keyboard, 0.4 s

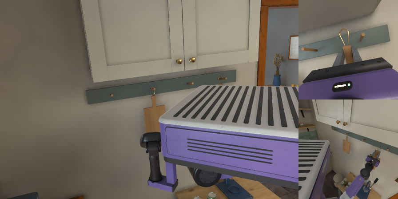R 459 334 1427, -28 -31 91, 95 0 30, 28. Camera 1888, -2 26 97, 100 9 0

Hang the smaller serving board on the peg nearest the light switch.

> d53 f1 w26 x28
